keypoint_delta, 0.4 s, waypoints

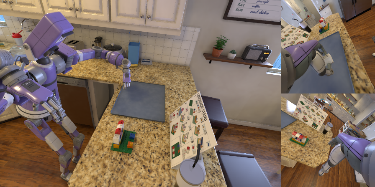R -314 394 394, 0 100 0, 97 0 -24, 96, tips 15 -12 123, 21 106 124, 4 106 125, -13 107 122. L -83 706 1045, -1 100 -6, -17 5 98, 16, tips 17 -24 107, 18 -67 107, 7 -45 62, -10 -42 56. Base. Camera 782, 5 58 81, 100 -8 0

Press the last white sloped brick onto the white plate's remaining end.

R500500500 L499474355497500482507501516t500493496i502510496m500500500r500500501 B500500500
